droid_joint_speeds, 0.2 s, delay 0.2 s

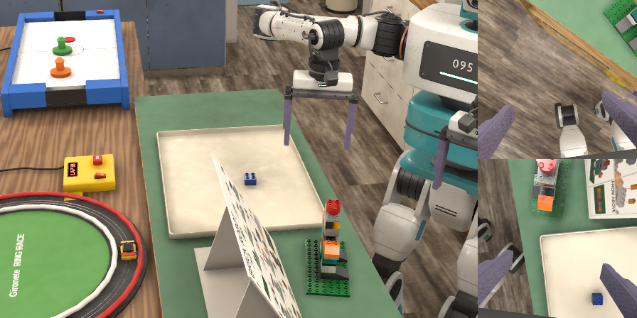R joints 100 49 -81 110 102 -103 30, 418 -213 249, 1 0 -100, 54 -84 0, 128. L joints 107 39 -89 108 -74 97 -111, 414 151 253, 0 0 -100, 0 -100 0, 128. Torso joints 329. Base. Camera 1664 483 1042, -69 -51 -51, -60 80 2

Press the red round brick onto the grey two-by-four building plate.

[0.00, 0.05, 0.01, 0.04, 0.01, -0.01, -0.01, 0.00, 0.00, 0.00, 0.00, 0.00, 0.00, 0.00, 0.00, 0.00, 0.000, 0.000, 0.000, 0.00]
